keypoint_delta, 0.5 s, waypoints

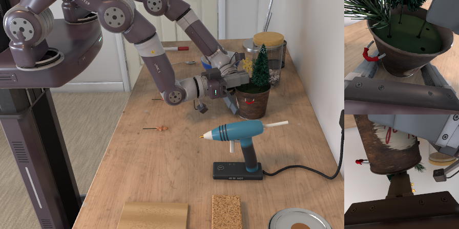R 180 489 984, 97 -2 24, -24 -1 97, 1. L 199 593 997, 36 45 -82, -91 0 -41, 89. Camera 614, -4 52 85, 100 8 0

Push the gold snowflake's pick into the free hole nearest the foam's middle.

R500501500499502504501502495 L500500500503500502495500498
